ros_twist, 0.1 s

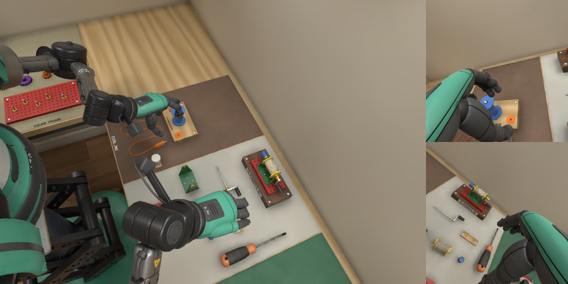R 422 -262 229, 0 0 -100, 100 0 0, 96, tips 15 -12 123, 21 106 124, 4 106 125, -13 107 122, -28 104 102. L 448 48 134, 29 -13 -95, -90 -37 -23, 59, tips 15 -10 125, 23 -84 125, 6 -84 125, -10 -40 66, -22 -39 59. Base. Camera 331 -373 785, 27 42 -87, 89 -45 6

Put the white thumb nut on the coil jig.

right_twist: {linear: {x: 0.000, y: 0.000, z: 0.000}, angular: {x: 0.00, y: 0.00, z: 0.00}}
right_gripper: {position: 0.096}
right_thumb: {thumb_x: 0.000, thumb_y: 0.000, thumb_z: 0.000}
right_index: {index_x: 0.000, index_y: 0.000, index_z: 0.000}
right_middle: {middle_x: 0.000, middle_y: 0.000, middle_z: 0.000}
right_ring: {ring_x: 0.000, ring_y: 0.000, ring_z: 0.000}
right_little: {little_x: 0.000, little_y: 0.000, little_z: 0.000}
left_twist: {linear: {x: -0.022, y: 0.034, z: -0.033}, angular: {x: -0.03, y: 0.07, z: 0.06}}
left_gripper: {position: 0.059}
left_thumb: {thumb_x: 0.000, thumb_y: 0.000, thumb_z: 0.000}
left_index: {index_x: 0.000, index_y: 0.000, index_z: 0.000}
left_middle: {middle_x: 0.000, middle_y: 0.000, middle_z: 0.000}
left_ring: {ring_x: 0.000, ring_y: 0.000, ring_z: 0.000}
left_little: {little_x: 0.000, little_y: 0.000, little_z: 0.000}
cmd_vel: {linear: {x: 0.000, y: 0.000}, angular: {z: 0.00}}
